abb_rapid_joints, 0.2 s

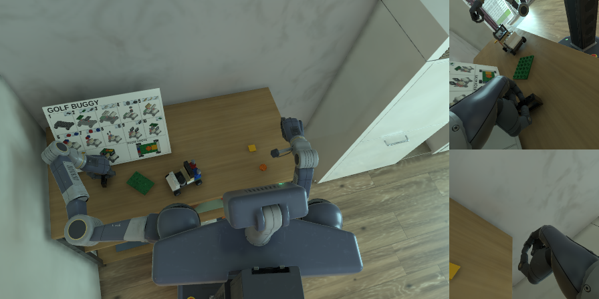R joints 15 24 -10 125 9 -81 -3, 521 -207 151, 50 0 -87, 86 9 50, 0, tips 17 40 105, 20 51 107, 7 44 67, -10 42 60, -22 40 55. L joints 81 78 -80 52 109 -105 -110, 374 520 25, 0 0 -100, -8 100 0, 3, tips 18 -34 105, 18 -59 107, 6 -43 70, -10 -40 62, -21 -39 56. Torso joints 430. Base. Camera -162 173 1268, 46 -11 -88, -6 -99 9
T_ROB_R: MoveAbsJ [14.7,23.8,-10.4,125.3,9.4,-81.5,-3.5], vmax, fine, tool0;
T_ROB_R: g_MoveTo 0.0;
T_ROB_R: Set_thumb [17.2,39.6,105.4];
T_ROB_R: Set_index [19.6,51.3,107.3];
T_ROB_R: Set_middle [6.8,44.2,67.5];
T_ROB_R: Set_ring [-10.0,41.6,60.4];
T_ROB_R: Set_little [-21.7,40.3,54.6];
T_ROB_L: MoveAbsJ [80.8,78.2,-80.1,52.4,109.0,-105.0,-110.3], vmax, fine, tool0;
T_ROB_L: g_MoveTo 2.6;
T_ROB_L: Set_thumb [17.9,-33.6,105.0];
T_ROB_L: Set_index [18.3,-59.1,107.1];
T_ROB_L: Set_middle [6.3,-43.5,70.0];
T_ROB_L: Set_ring [-9.8,-39.9,61.9];
T_ROB_L: Set_little [-20.9,-39.3,56.1];
Set_torso [430.1];
Set_base [0.0,0.0,0.0];

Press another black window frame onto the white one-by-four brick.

T_ROB_R: Set_thumb [18.0,40.9,105.1];
T_ROB_R: Set_index [20.1,49.6,106.7];
T_ROB_R: Set_middle [6.7,44.2,67.2];
T_ROB_R: Set_ring [-10.2,41.8,60.4];
T_ROB_R: Set_little [-20.8,40.1,54.1];
T_ROB_L: g_MoveTo 0.0;
T_ROB_L: Set_thumb [17.8,-40.1,103.1];
T_ROB_L: Set_index [19.3,-51.1,104.1];
T_ROB_L: Set_middle [6.3,-43.5,67.0];
T_ROB_L: Set_ring [-9.8,-39.9,58.9];
T_ROB_L: Set_little [-20.9,-40.3,54.1];
